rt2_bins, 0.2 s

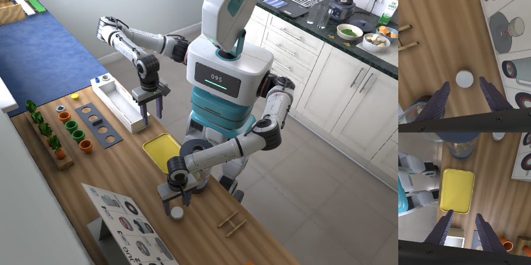R 367 -161 1088, 0 0 -100, 94 -34 0, 55. L 567 96 923, 0 1 -100, 87 -50 0, 72. Base. Camera 1007 376 1939, -60 -30 -75, -51 86 7

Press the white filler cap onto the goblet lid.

0 128 128 128 128 128 128 146 128 128 113 128 128 128 112 128 128 128
